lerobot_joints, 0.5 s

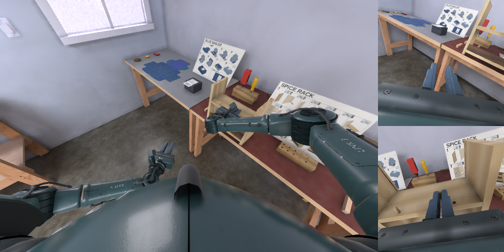R joints 71 22 -109 78 7 -103 -57, 598 -252 990, 65 -73 -21, -75 -66 0, 6. L joints 26 38 -84 98 -60 -55 -69, 464 102 878, 95 -24 -19, -25 -97 0, 20. Torso joints 506. Base. Head 0 49. Camera 108 0 1431, 66 0 -75, 0 -100 0
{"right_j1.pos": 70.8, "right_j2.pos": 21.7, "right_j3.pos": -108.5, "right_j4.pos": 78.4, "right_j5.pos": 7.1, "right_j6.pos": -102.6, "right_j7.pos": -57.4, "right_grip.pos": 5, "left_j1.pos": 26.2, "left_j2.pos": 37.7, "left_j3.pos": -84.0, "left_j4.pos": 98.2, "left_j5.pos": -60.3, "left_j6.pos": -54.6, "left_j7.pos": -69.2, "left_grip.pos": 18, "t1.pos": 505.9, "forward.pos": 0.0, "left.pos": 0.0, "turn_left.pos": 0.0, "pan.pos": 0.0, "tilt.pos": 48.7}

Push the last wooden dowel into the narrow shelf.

{"right_j1.pos": 70.1, "right_j2.pos": 25.0, "right_j3.pos": -109.3, "right_j4.pos": 82.9, "right_j5.pos": 6.0, "right_j6.pos": -104.1, "right_j7.pos": -55.9, "right_grip.pos": 0, "left_j1.pos": 26.2, "left_j2.pos": 37.7, "left_j3.pos": -84.0, "left_j4.pos": 98.2, "left_j5.pos": -60.3, "left_j6.pos": -54.6, "left_j7.pos": -69.2, "left_grip.pos": 18, "t1.pos": 505.9, "forward.pos": 0.3, "left.pos": 0.0, "turn_left.pos": 0.0, "pan.pos": -0.1, "tilt.pos": 48.6}
